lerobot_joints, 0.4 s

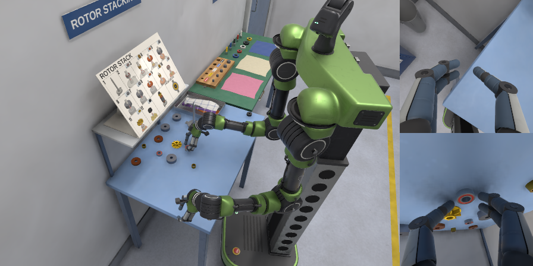R joints -1 -11 111 -23 -65 -96, 504 -208 22, 39 31 -86, -40 91 15, 43, tips 0 -31 145, 12 29 147, -12 30 147. L joints 23 -13 125 50 -90 82, 464 262 107, 47 0 -88, 23 -97 12, 24, tips 0 21 146, 12 -20 147, -12 -20 146. Torso joints 638. Base. Camera 351 830 1153, 6 -71 -70, -99 -10 2
{"right_j1.pos": -1.4, "right_j2.pos": -11.4, "right_j3.pos": 111.1, "right_j4.pos": -23.1, "right_j5.pos": -65.5, "right_j6.pos": -96.4, "right_grip.pos": 34, "right_thumb_x.pos": 0.0, "right_thumb_y.pos": -30.7, "right_thumb_z.pos": 145.1, "right_index_x.pos": 11.5, "right_index_y.pos": 29.2, "right_index_z.pos": 146.9, "right_middle_x.pos": -11.5, "right_middle_y.pos": 29.9, "right_middle_z.pos": 146.8, "left_j1.pos": 22.5, "left_j2.pos": -13.2, "left_j3.pos": 124.6, "left_j4.pos": 50.0, "left_j5.pos": -90.2, "left_j6.pos": 82.5, "left_grip.pos": 19, "left_thumb_x.pos": 0.0, "left_thumb_y.pos": 21.2, "left_thumb_z.pos": 145.7, "left_index_x.pos": 11.5, "left_index_y.pos": -20.2, "left_index_z.pos": 146.9, "left_middle_x.pos": -11.5, "left_middle_y.pos": -19.6, "left_middle_z.pos": 146.5, "t1.pos": 638.3, "forward.pos": 0.0, "left.pos": 0.0, "turn_left.pos": 0.0}

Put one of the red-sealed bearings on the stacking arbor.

{"right_j1.pos": -2.1, "right_j2.pos": -11.5, "right_j3.pos": 111.0, "right_j4.pos": -24.4, "right_j5.pos": -65.4, "right_j6.pos": -95.7, "right_grip.pos": 16, "right_thumb_x.pos": 0.0, "right_thumb_y.pos": -21.8, "right_thumb_z.pos": 143.3, "right_index_x.pos": 11.5, "right_index_y.pos": 22.3, "right_index_z.pos": 145.2, "right_middle_x.pos": -11.5, "right_middle_y.pos": 22.1, "right_middle_z.pos": 144.9, "left_j1.pos": 22.5, "left_j2.pos": -13.1, "left_j3.pos": 124.6, "left_j4.pos": 50.0, "left_j5.pos": -90.2, "left_j6.pos": 82.5, "left_grip.pos": 19, "left_thumb_x.pos": 0.0, "left_thumb_y.pos": 20.8, "left_thumb_z.pos": 145.7, "left_index_x.pos": 11.5, "left_index_y.pos": -20.3, "left_index_z.pos": 146.8, "left_middle_x.pos": -11.5, "left_middle_y.pos": -19.1, "left_middle_z.pos": 146.4, "t1.pos": 638.2, "forward.pos": 0.1, "left.pos": 0.1, "turn_left.pos": 0.0}
